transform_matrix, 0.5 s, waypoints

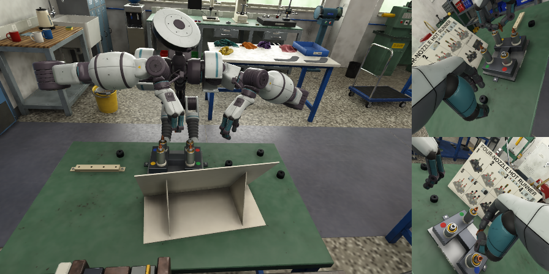R 622 -8 175, 0 0 -100, 92 40 0, 0, tips 24 43 133, 27 70 136, 9 55 84. L 589 236 144, 0 0 -100, -77 64 0, 44, tips 21 -25 153, 34 -90 155, 9 -90 154. Base. Camera 1422 32 717, -81 9 -58, 7 100 6
right matrix: -0.400 0.917 -0.001 0.622 0.917 0.400 -0.004 -0.008 -0.003 -0.002 -1.000 0.175; gripper: 0.000; thumb: 0.024 0.043 0.133; index: 0.027 0.070 0.136; middle: 0.009 0.055 0.084
left matrix: -0.640 -0.768 0.002 0.589 -0.768 0.640 0.002 0.236 -0.002 0.000 -1.000 0.144; gripper: 0.044; thumb: 0.021 -0.025 0.153; index: 0.034 -0.090 0.155; middle: 0.009 -0.090 0.154
base: 0.000 0.000 0.000

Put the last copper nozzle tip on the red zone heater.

right matrix: -0.496 0.868 0.004 0.608 0.868 0.496 0.002 0.054 0.000 0.004 -1.000 0.138; thumb: 0.025 0.046 0.132; index: 0.027 0.068 0.134; middle: 0.009 0.054 0.084
left matrix: -0.641 -0.768 0.002 0.589 -0.768 0.641 0.000 0.237 -0.001 -0.002 -1.000 0.144; thumb: 0.022 -0.025 0.153; middle: 0.009 -0.091 0.154
